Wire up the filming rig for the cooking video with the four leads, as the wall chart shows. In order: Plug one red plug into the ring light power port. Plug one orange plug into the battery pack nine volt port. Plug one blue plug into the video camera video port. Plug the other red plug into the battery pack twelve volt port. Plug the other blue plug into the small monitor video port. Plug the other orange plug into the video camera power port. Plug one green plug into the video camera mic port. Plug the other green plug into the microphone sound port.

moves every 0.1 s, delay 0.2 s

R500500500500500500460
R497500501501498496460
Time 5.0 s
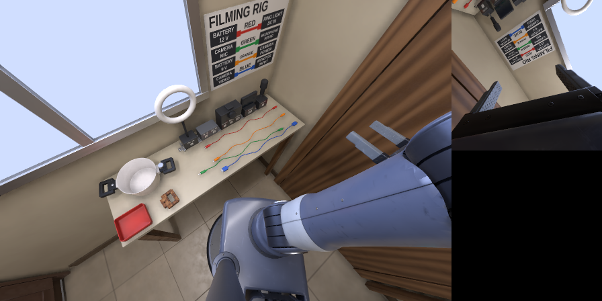C559 R591577315450507586414480452110e554520261

R493500503502495489460
R490501504503492485460
R490501503504492484460
R490501503504492483460
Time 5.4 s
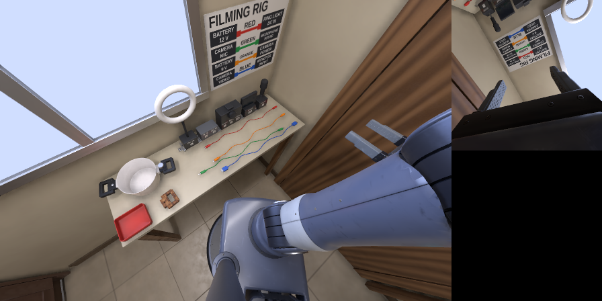C559 R589577316447510584415490448085e553520261

R490501504505491483464
R489501504505491485500
R488501504505491485500
R487501504505491484500
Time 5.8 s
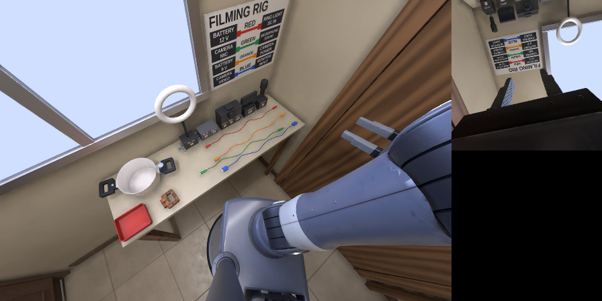C559 R585577317440518578424514437049e550520261

R488501505506491485500
R488500505506491486500
R487500505506491485500
R487500505506491485500
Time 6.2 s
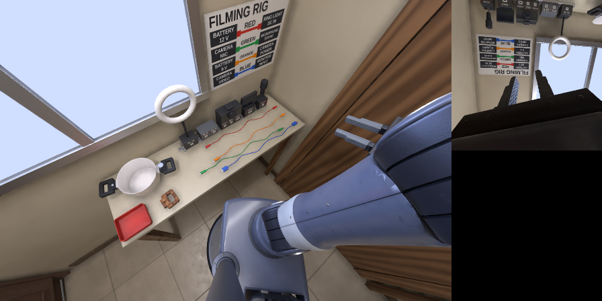C559 R580578319435526571438536430036e547519261

R487501505507490486500
R487501505507490486500
R486500506507490487500
R486500506507490487500
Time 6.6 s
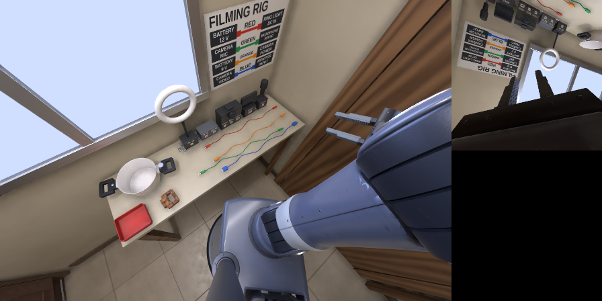C559 R574578322431534564459555427036e542519260

R486501506508490487500
R486500506508489487500
R486500506508489487500
R486500506508490487500
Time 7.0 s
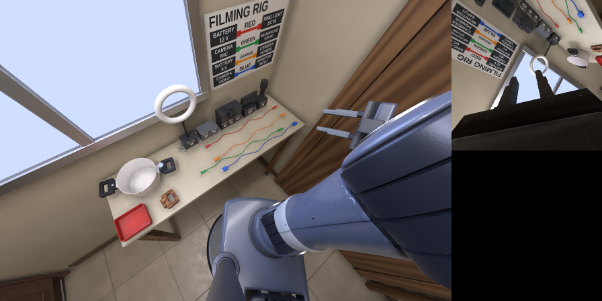C559 R567578324429541558483569430036e538519258

R485500506508490488500
R485500506509489488500
R486500506509489488500
R486500506509489488500
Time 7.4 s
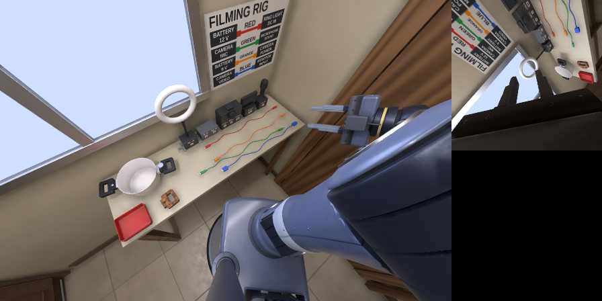C559 R561578327429547552507579439036e535520255

R486500506509489489500
R486500507509488489500
R486500507509488489500
R486500506509489489500
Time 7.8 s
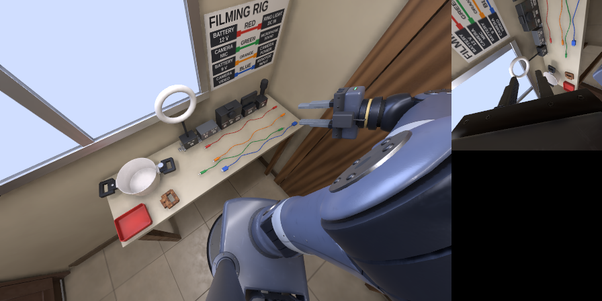C559 R555578329429552548528583451036e533520252

R486500506509489490500
R486500507510488490500
R487500507510488490500
R487500506510488490500
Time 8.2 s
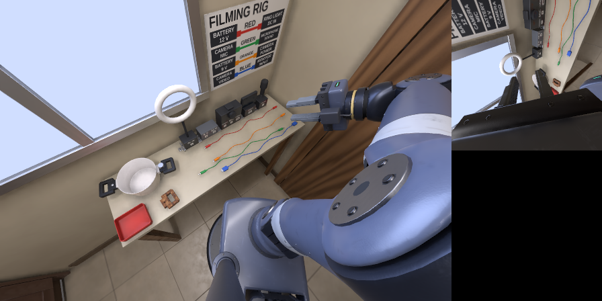C559 R548578333430558542551581473036e532521249

R487500506510488490500
R487500506510488490500
R487500506510488490500
R487499507510488491500
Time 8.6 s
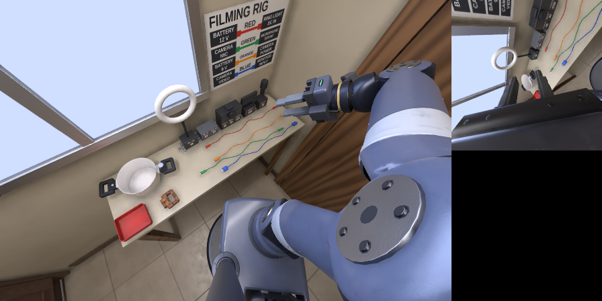C559 R541579336432562539566575496036e533521246

R487499507510488491500
R488500506510488491500
R488500506510488491500
R488500506510487491500
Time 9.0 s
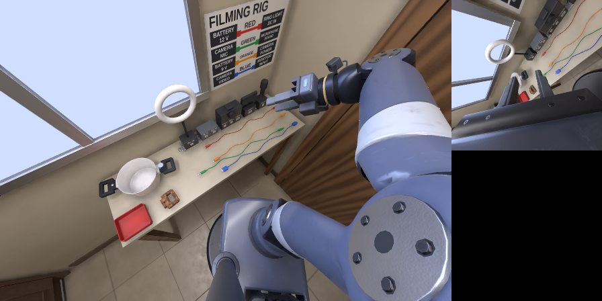C559 R535578339434566536575563520036e535521244

R488500506511487492500
R489500506511488492500
R489499506510488492500
R489499506510487492500
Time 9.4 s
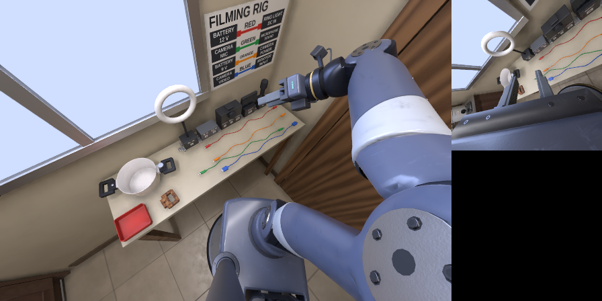C559 R530579341436569534576549544036e537521243

R490500506511487492500
R491500506511487492500
R490500505510487492500
R490500505511488492500
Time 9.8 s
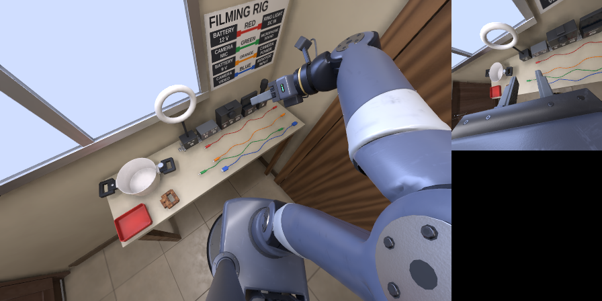C559 R525579344438571533570530565036e539521243

R491499505511487493500
R491499505511487493500
R491500505510488493500
R494500503508491495500
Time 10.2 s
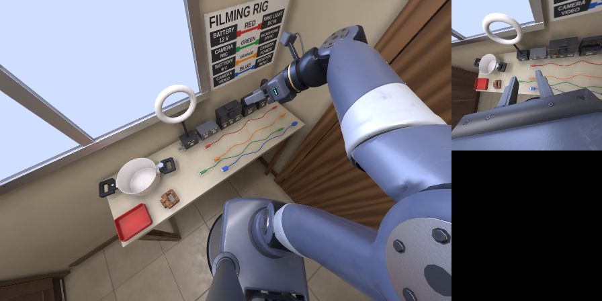C559 R520579346440573533558511581036e540521244

R498500501
R500500500501499499500
hold
hold
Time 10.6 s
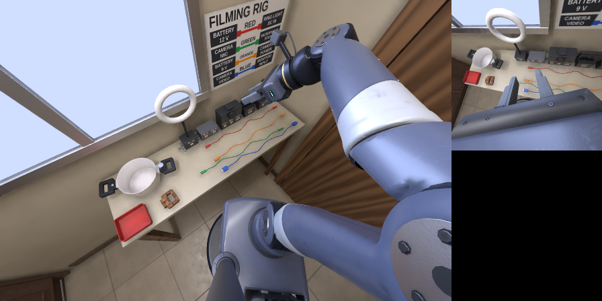C559 R518579347441573534549500587036e541521244

B500498503
B501493512
B502486525
B503480537
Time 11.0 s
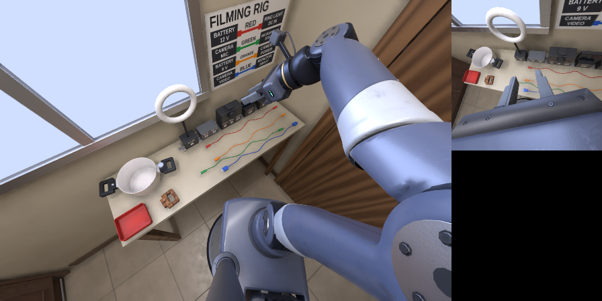C559 R518579347441574534549500587036e541521244

B503474547
B505468557
B506464564
B506461569
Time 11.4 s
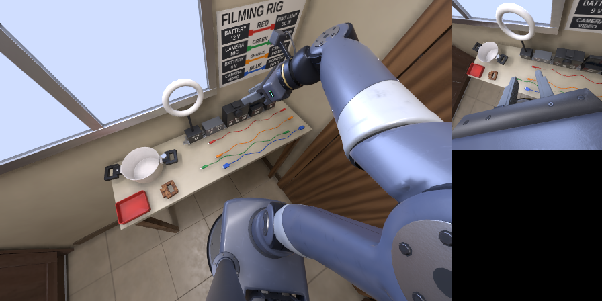C559 R518579347441574534549500587036e542521244

B507458576
B507458577
B507459575
B507460573
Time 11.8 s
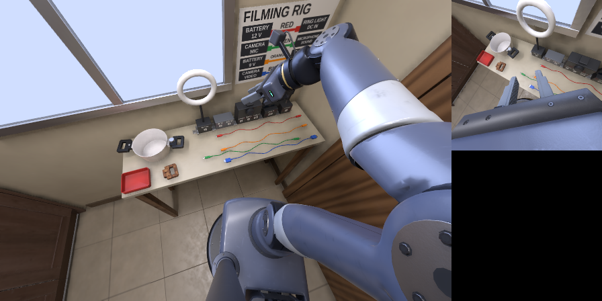C559 R518579347441573534549500587036e541521244

B507462569
B506465563
B505469555
B503475545
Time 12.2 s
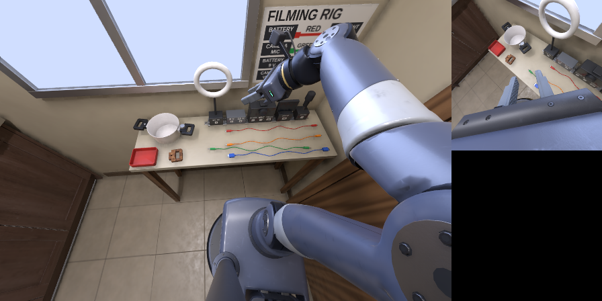C559 R518579347441573534549500587036e539521244

B502482533
B502488522
B501495509
hold
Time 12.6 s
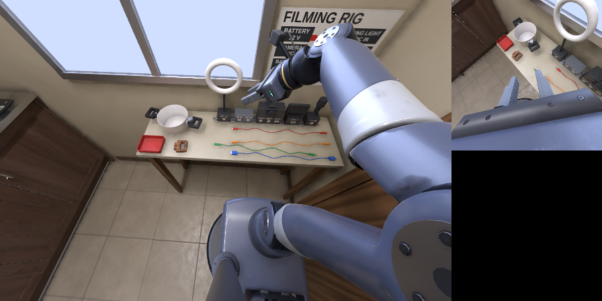C559 R518579347441573534549500587036e540521244

hold
hold
hold
hold
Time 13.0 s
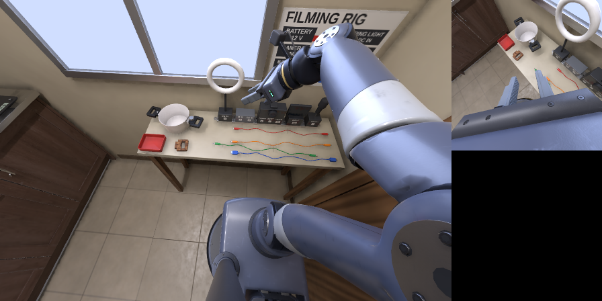C559 R518579347441573534549500587036e541521244

R501503500e500503500
R501507500e500508500
R500512500e500512500
R500515500e500516500
R500519500e500519500
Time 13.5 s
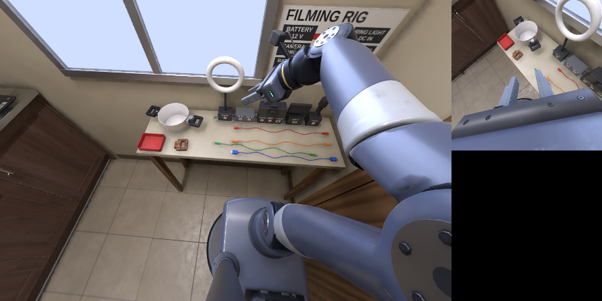C559 R518579347441573534549500587036e541520244

R501521500e500520500
R501524500e500520501
R501524500e500520501
R500522500e500520500
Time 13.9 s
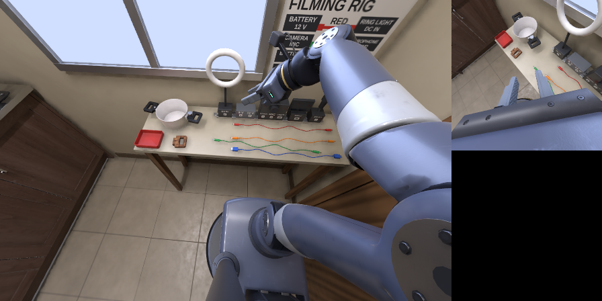C559 R518579347441573534549500587036e541520244

R500520500e500520500
R501520500e500520500
R501519500e500520499
R501519499e500520499
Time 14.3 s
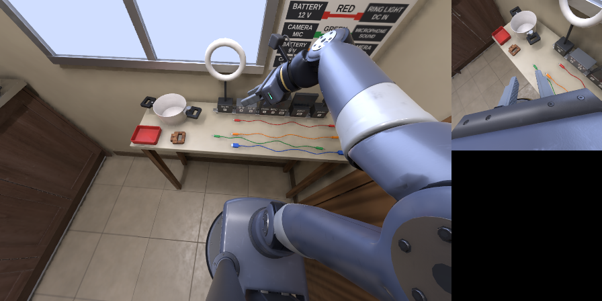C559 R518581347441573534549500587036e541519245

R500519499e500520499
R500519500e500520500
R500520500e500520500
R501520500e500520500
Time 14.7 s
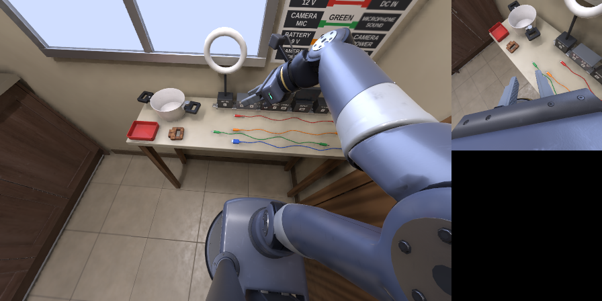C559 R518580347441573534549500587036e541521244

R501519500e500520500
R501519500e500520500
R500521500e500520500
R500520500e500520500
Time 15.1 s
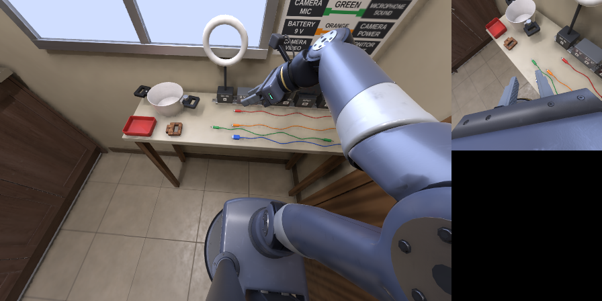C559 R518580347441573534549500587036e541519245

R500519500e500520500
R501520500e500520500
R501520500e500520500
R501520500e500521500
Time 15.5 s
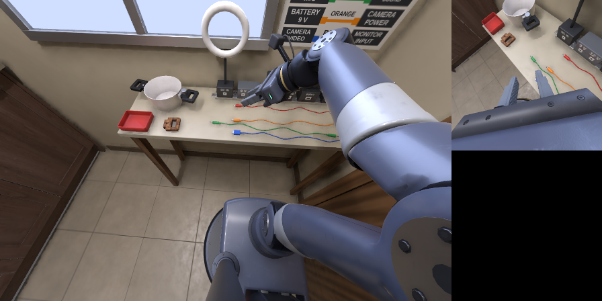C559 R518580347441573534549500587036e541520245

R500520500e500521500
R500520500e500521500
R500519500e500520500
R501520500e500520500
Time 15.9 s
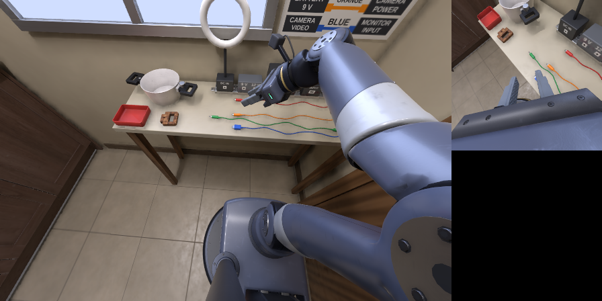C559 R518580347441573534549500587036e541519245

R501520500e500520500
R501520500e500520500
R500520500e500520500
R500519500e500520500
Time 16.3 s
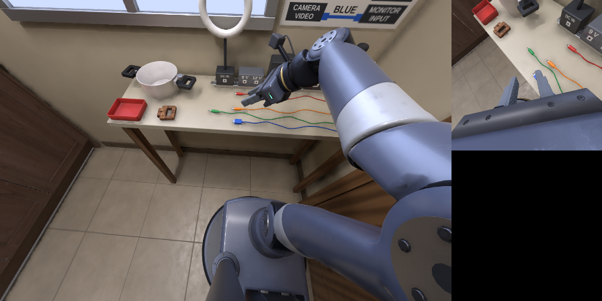C559 R518580347441573534549500587036e541519245

R500519499e500520499
R501516499e500520499
R501513500e500519499
R501509500e500514499
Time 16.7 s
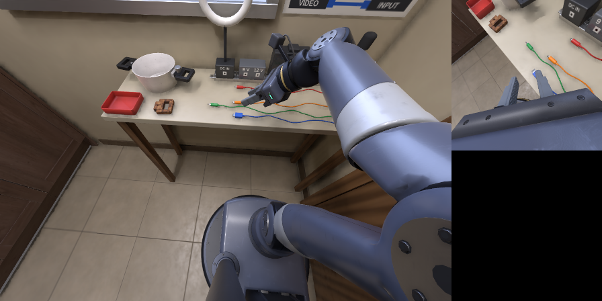C559 R518580347441573533549500587036e541520244

R500504500
R500501500
hold
hold
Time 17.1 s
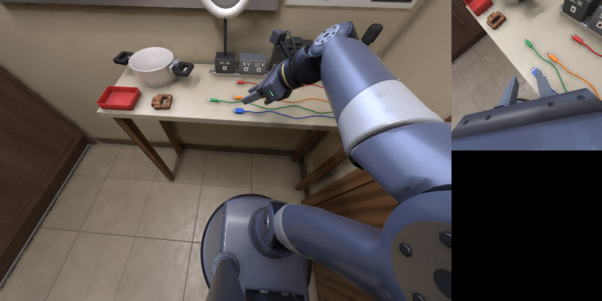C559 R518578347441573534549500587036e541521244

hold
R500502511
R500505523
R500507536
R500508545
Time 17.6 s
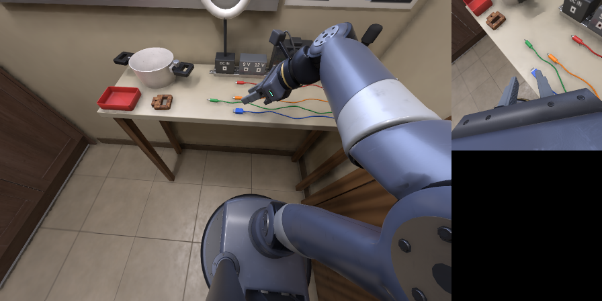C559 R518579349441573534549500587036e542520246

R499510551
R499513552
R500515550
R500517546
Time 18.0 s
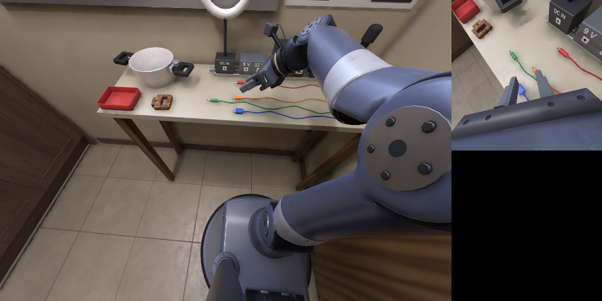C559 R517583368441574533549500587036e544519265

R500515535
R501511523
R501505511
hold
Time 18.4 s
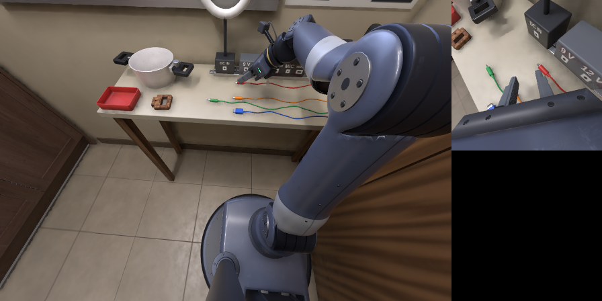C559 R516590387441574533549500587036e545523285

R500499500
hold
hold
hold
R501499499
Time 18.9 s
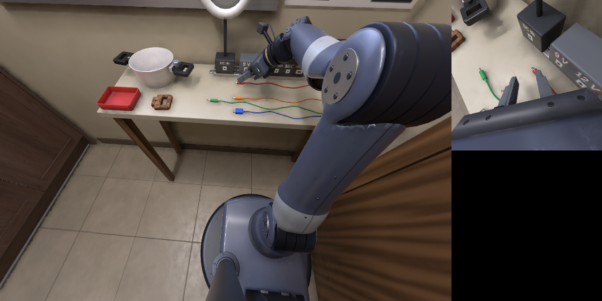C559 R516591390441573534549500587036e545524288

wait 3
R499503505500500500497
R497507511500499501500
R497510513
R498512511
R499512506
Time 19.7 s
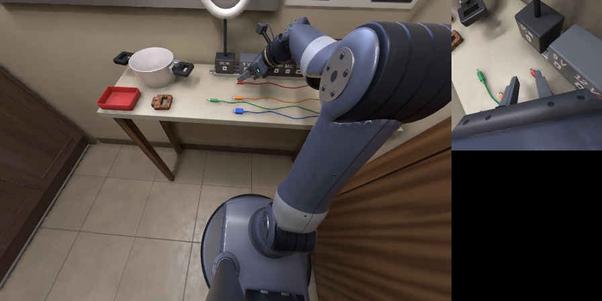C559 R516593392440573533549500587033e545525291

R500513502
R500512500
R501511500
R501507499
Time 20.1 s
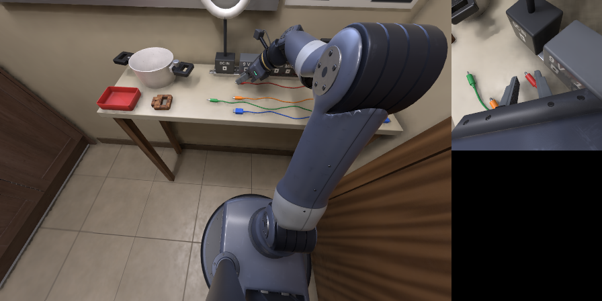C559 R515599395440573533548500588033e546527296

hold
R500499499
R500499499500500500467
hold
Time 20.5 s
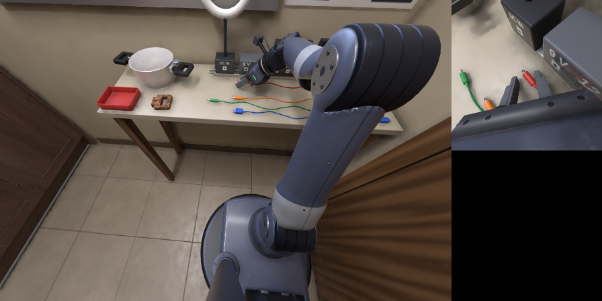C559 R515602395440573533548500588033e546527297

hold
hold
hold
hold
